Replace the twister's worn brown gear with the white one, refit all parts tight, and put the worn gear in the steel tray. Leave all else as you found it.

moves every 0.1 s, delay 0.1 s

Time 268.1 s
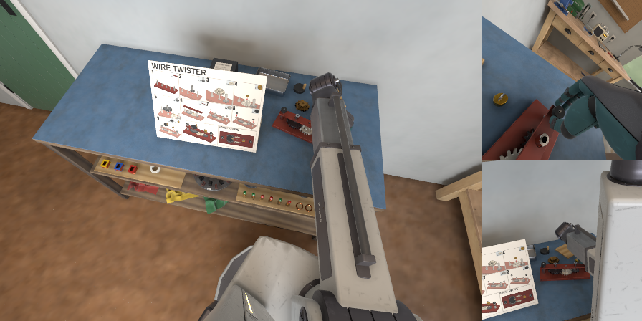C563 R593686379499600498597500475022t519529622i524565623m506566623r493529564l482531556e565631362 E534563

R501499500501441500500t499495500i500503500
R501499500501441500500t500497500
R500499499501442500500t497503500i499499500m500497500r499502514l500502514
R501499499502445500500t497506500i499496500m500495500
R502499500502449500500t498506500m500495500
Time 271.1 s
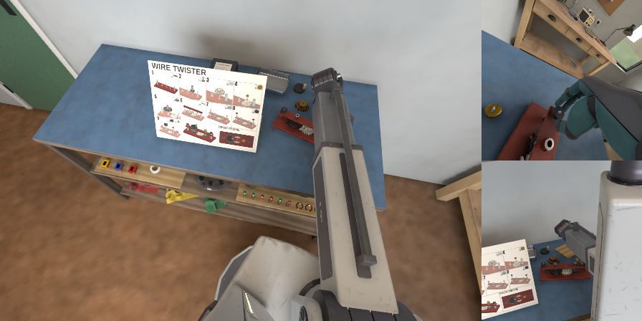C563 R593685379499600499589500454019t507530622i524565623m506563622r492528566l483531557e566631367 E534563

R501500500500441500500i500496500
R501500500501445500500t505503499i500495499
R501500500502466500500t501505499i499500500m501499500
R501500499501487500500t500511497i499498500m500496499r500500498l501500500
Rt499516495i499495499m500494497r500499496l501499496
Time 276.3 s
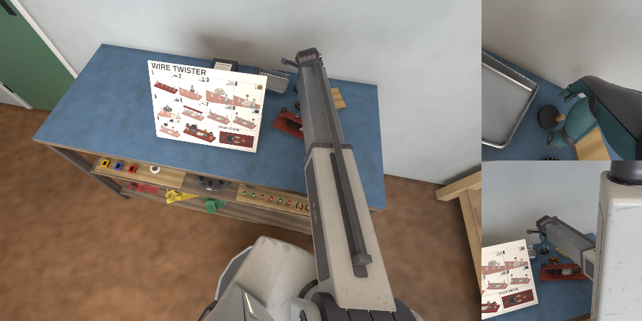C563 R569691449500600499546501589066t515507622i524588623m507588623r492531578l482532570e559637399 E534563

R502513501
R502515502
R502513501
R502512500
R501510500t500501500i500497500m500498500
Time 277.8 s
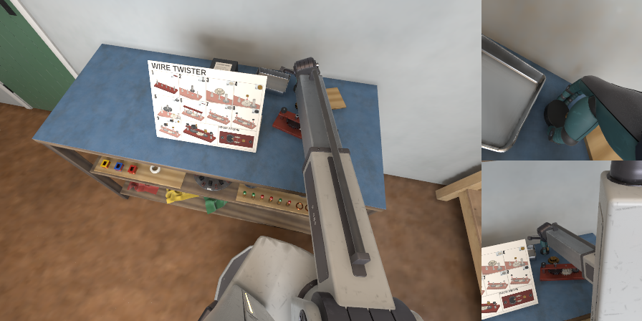C563 R569702450500600499546501589049t515512622i524577623m507576623r492531578l482532570e560646399 E534563

Rt501520497i499491499m499493498r500499496l502499496
Rt501520496i499491499m500492498r500499496
R501499500t501521495i499489498m500489497r500499496l502499496
R501496500t501520496r500499496l502499496
R501491498r500499496l501499496
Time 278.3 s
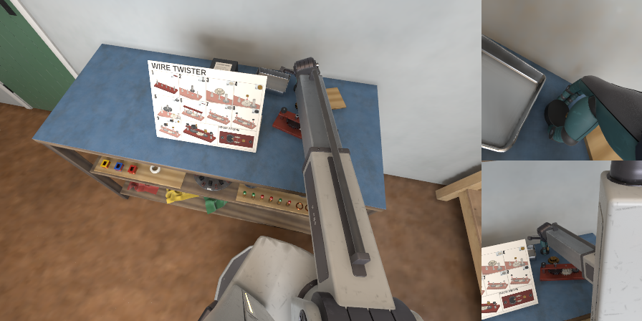C563 R569702450500600499546501589046t515515622i524576623m506576623r492530574l483531566e560646399 E534563

R499488489i499489499r500499496l501499496
R496487479r500499496
R493485469r500499496l501500498
R492483463r500499496l500501498
R492482459
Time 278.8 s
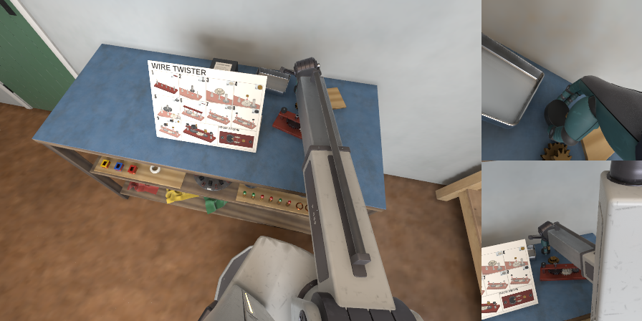C563 R568696441500600500546500589046t515514622i524576623m506576623r492529569l484529560e558640391 E534563

R492481458r499500496l500501499
R492481459
R491481458
R491481458
R492482458t500520496r500501497l501500499
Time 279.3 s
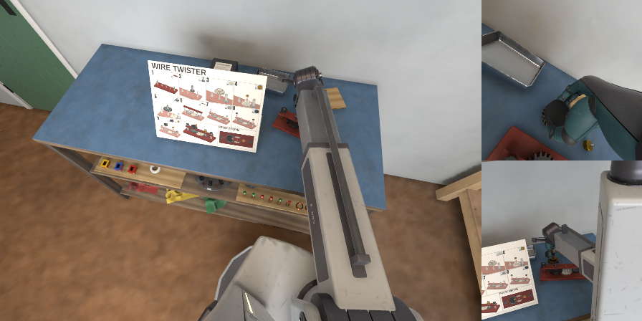C563 R563685419500600500546500589046t515514622i524576623m506576623r492528565l483531558e554631368 E534563

R492484460
R493487464
R495499474
R497510484
R499510493
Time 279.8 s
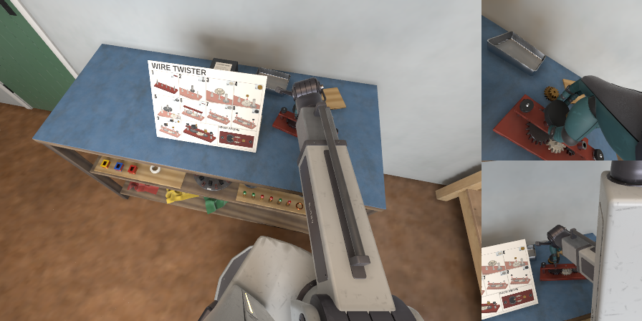C563 R559679399501600500546500589046t514514622i524576623m506576623r492529564l483531556e550626348 E534563

hold
R501500500499500500500
hold
hold
R502501501
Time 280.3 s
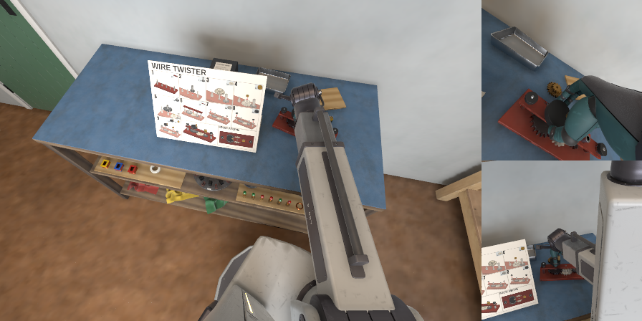C563 R558681397501600499546501589046t514514622i524576623m506576623r492529564l483531556e550627347 E534563

R503503502t502520496
R502505502
R501505501
R501504500
R501504500
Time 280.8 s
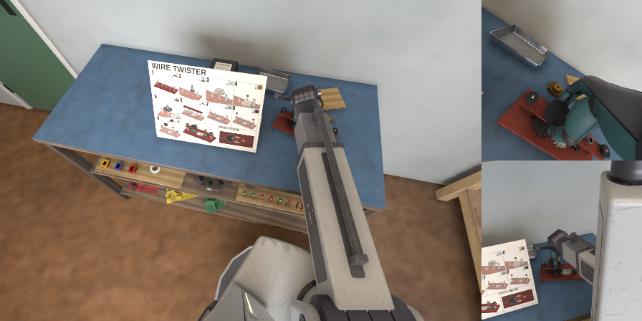C563 R559683398501600499546501589046t514514622i524576623m506576623r492529564l483531556e550629347 E534563

R502503500
R501502500
R501501500
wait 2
Rt502525494i498487498m500488497l500500501
R501500500t504536488i498481496m500482494r500500499l500500502
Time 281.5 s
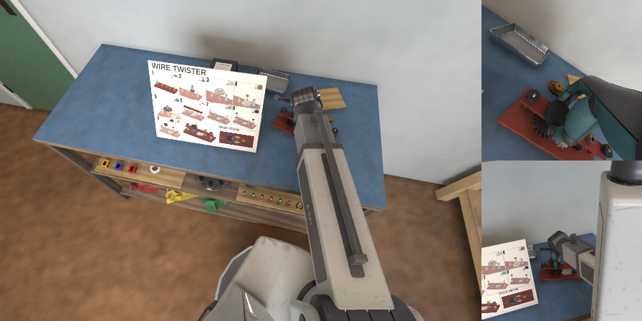C563 R559685398501600499546501589046t515514622i524576623m506576623r492529564l483531556e550630347 E534563

R501501500t504538487i498480496m499481494
Ri498479496m499480493l501500501
R502502500
R502504500
R501505501
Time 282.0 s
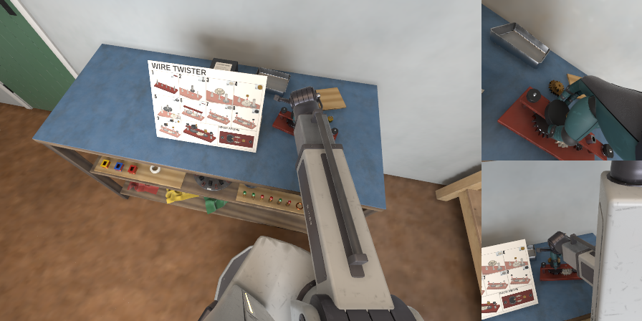C563 R559686398501600499546501589045t515515622i524575623m506576623r492529564l483530557e550631347 E534563

R501507501
R502509500
R502510500
hold
hold
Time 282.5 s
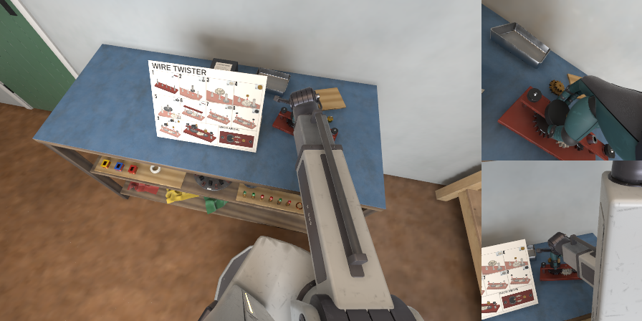C563 R559686398501600499546500589045t515515622i524575623m506575622r492529564l483530557e550632348 E534563

R502505500t503535489i497482497m500482495
R502501500t503531491i498484497m500484496
R501497500500500500500t502528492i498485497m499486496
R501494500t502526493i498486498m499486496
R501494500t502524494i498487498m499487496
Rt502523494
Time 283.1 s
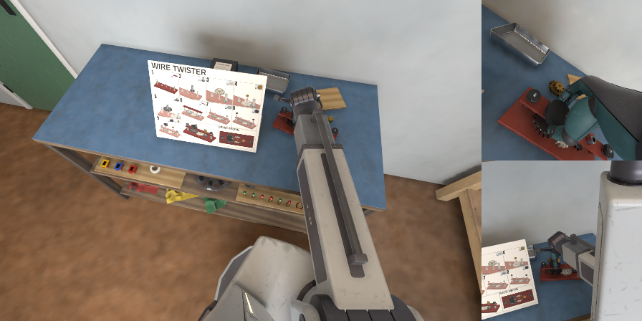C563 R559685398501600499546501589046t515515622i524575623m506576623r492529564l483530557e550630347 E534563

Rt501522495i499487498m500488497
hold
Rt500516497i499491499m500491498
R501501500t500506499i499497500m500497499
R502503500t501500500i500501500m500501500r500500499l500500499
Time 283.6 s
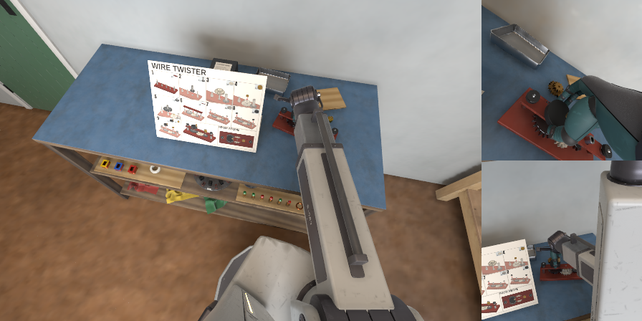C563 R559684398501600499546500589046t515514622i524575623m506576623r492529564l483530557e550630347 E534563

R502503500i500501500r500500501l500500501
R501503500t501500500i500501500m500501500r500500501l500500501
Rt500500499i500501500m500501500r499500500l500500501
R501502500t500497500i500503500m500503500r500500499
Rt500495500i500506500m500507500r500500503l500500502
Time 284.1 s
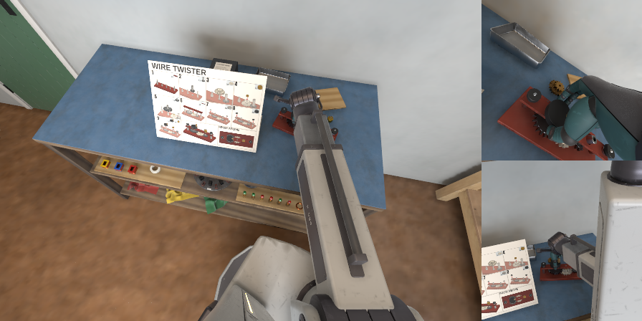C563 R559686398501600499546500589050t516513622i524578623m506578623r492529565l482530557e550631347 E534563

Rt499493500i500509500m500509500r500501507l500501508
Rt499496500i500508500r499501505l500501506
Rr499500503l501500506
Rr499501503l500501506
R501497500t500501500l500501506
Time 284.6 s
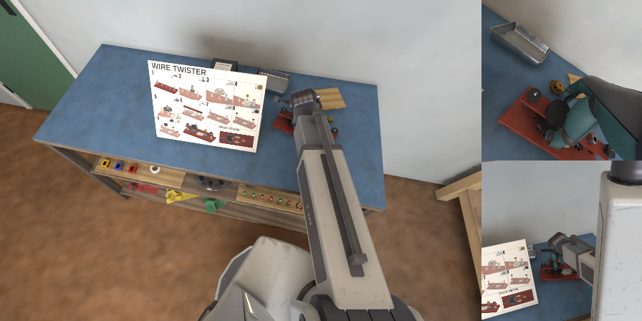C563 R559686398501600499546500589067t515506622i524588623m506587623r492529571l482531564e550632347 E534563

R501485500r500501503l500502505
R504473501t500503500m501498500r500501504l500501504
R517469503500496500500t500506500i500497500m501495500
R531475505500493500500t500509500i500494500m500492500
R539498507500491501500t500510500i500491500m500490500
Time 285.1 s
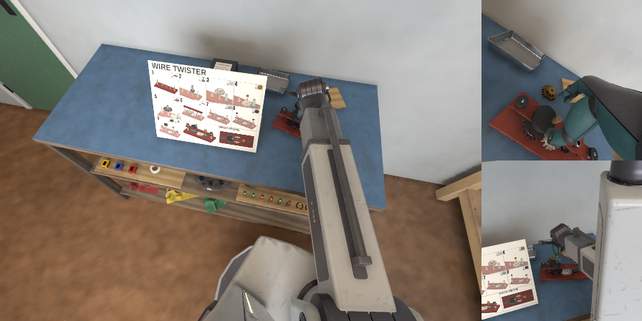C563 R563675399501600499543500590060t515510622i524587623m507584623r491531578l481532570e553624347 E534563

R542519508500490501500t500508500i500490500m500489500
R543527508500490500500i500490500m500495500
R542526507500491500500t500504500i500496500m500496500
R541525506501491500500t500504500i500496500
R539523506501491500500t500498499i499496499m500496499l501500500
